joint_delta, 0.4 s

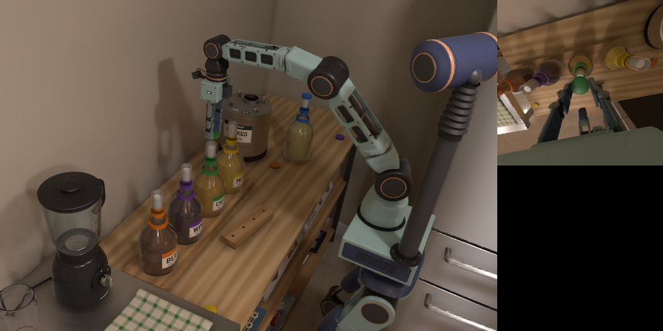R joints -17 37 -22 63 14 84 -8, 612 52 359, -1 1 -100, 9 -100 -1, 40. Torso joints 404. Base. Camera -101 1319 1219, 34 -75 -56, -88 -47 9

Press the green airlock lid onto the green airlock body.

R503505501491500501499493
